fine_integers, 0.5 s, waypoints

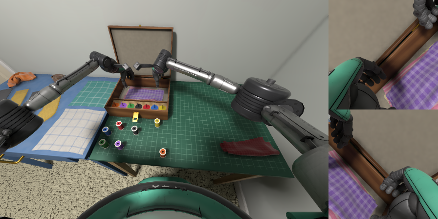R 634 45 142, 7 3 -100, 98 18 7, 50, tips 15 14 125, 21 79 126, 4 80 125, -12 80 122, -28 82 109. L 653 215 124, 3 -1 -100, -95 31 -4, 57, tips 15 -11 124, 21 -83 126, 4 -82 125, -13 -83 122, -28 -86 109. Base. Head 0 48. Camera 108 0 549, 61 0 -79, 0 -100 0
63352,4489,14153,19902,23802,1027,5034,1470,1418,12472,2090,7933,12560,406,7971,12528,-1239,8006,12178,-2753,8187,10908,65303,21498,12444,-18292,25280,-468,5659,1492,-1096,12427,2091,-8274,12558,365,-8236,12515,-1286,-8345,12182,-2782,-8555,10876,0,0,0,-4,8395

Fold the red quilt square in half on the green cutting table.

63226,4145,14878,19864,23749,1098,5065,1476,1402,12473,2085,7972,12555,410,7977,12524,-1236,8026,12180,-2746,8148,10906,65091,21312,14778,-18180,25113,-814,5680,1497,-1163,12424,2087,-8294,12558,369,-8248,12514,-1283,-8326,12186,-2776,-8574,10872,0,-4,-2,-8,8394
